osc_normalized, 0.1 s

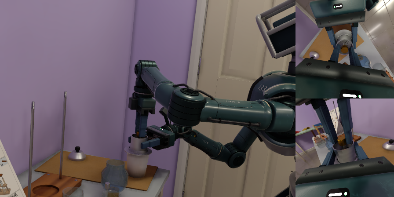R 494 159 121, 55 83 -9, 83 -56 1, 55. L 491 155 159, 0 0 -100, -58 81 0, 29. Base. Camera 176 1342 515, 24 -95 -19, -96 -26 10

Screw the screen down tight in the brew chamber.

[0.000, 0.000, 0.000, 0.000, 0.000, 0.000, 0.11, 0.000, 0.000, 0.000, 0.000, 0.000, 0.327, 0.47, 0.000, 0.000, 0.000]
